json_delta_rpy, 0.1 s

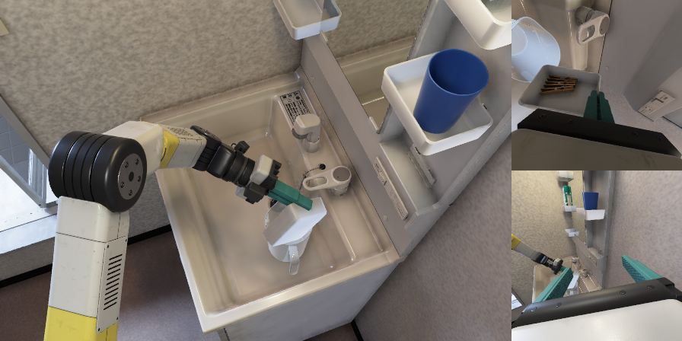R 344 -264 1285, 93 24 -28, 31 -92 24, 110. L 635 7 934, 8 -90 -42, 29 -38 88, 3. Camera 204 -92 1915, 42 21 -88, 43 -91 -1

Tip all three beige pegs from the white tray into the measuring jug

{"left": {"position": {"x": 5.0, "y": 5.9, "z": -0.1}, "rotation": {"roll": -2.5, "pitch": 2.0, "yaw": 0.6}, "grip": 0.00}}
